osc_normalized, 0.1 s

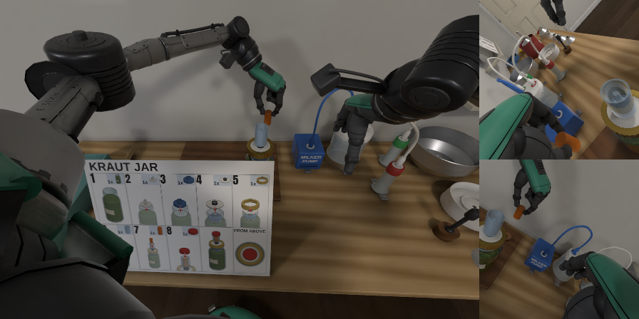R 458 19 301, 2 0 -100, 95 32 1, 96, tips 15 -12 123, 21 106 124, 4 106 125, -13 107 121, -28 104 102. L 596 238 236, 1 1 -100, -19 98 1, 8, tips 15 -31 124, 15 -63 125, 7 -45 63, -10 -43 56, -22 -42 51. Base. Head 30 42. Camera 103 41 576, 59 37 -72, 50 -87 -3

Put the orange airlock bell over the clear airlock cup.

[0.000, 0.000, 0.000, 0.000, 0.000, 0.000, -1.00, 0.000, 0.000, 0.000, 0.000, 0.000, 0.000, 0.000, 0.000, 0.000, 0.000, 0.000, 0.000, 0.000, 0.000, 0.000, -0.053, -0.013, 0.137, 0.000, 0.000, 0.000, 1.00, 0.000, 0.000, 0.000, 0.000, 0.000, 0.000, 0.000, 0.000, 0.000, 0.000, 0.000, 0.000, 0.000, 0.000, 0.000, 0.000, 0.000, 0.000, 0.000, 0.000]
